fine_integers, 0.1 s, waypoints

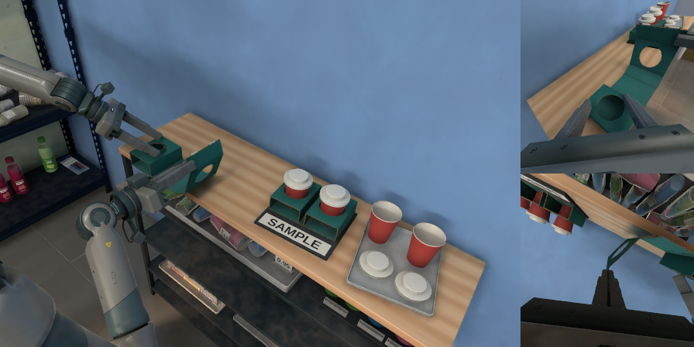R 603 -109 128, 100 -9 0, 9 95 -31, 2. L 684 97 64, 51 -59 -63, -76 -65 -1, 77. Base. Camera 51 -647 724, 67 40 -63, 55 -83 6
60284,-10886,12828,-1719,15706,-3153,204,68358,9695,6421,23172,-10673,11131,7708,0,0,0

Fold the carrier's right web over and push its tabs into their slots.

60693,-7693,13327,-4857,15336,-6162,383,68283,9774,5645,23329,-10654,10974,7775,61,-3,0
